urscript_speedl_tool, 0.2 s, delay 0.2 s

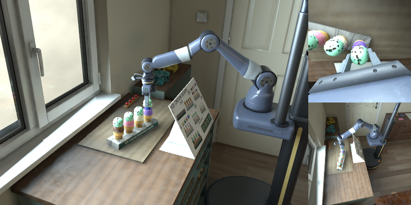R -22 737 1504, 0 100 0, 14 0 99, 51. Base. Camera 900, 1 44 90, 100 -2 0

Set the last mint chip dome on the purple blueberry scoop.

speedl(in_tool([-0.003, -0.004, 0.046, 0.00, 0.00, 0.00]), a=5)
rq_move(147)
set_base([0.000, 0.000, 0.00])
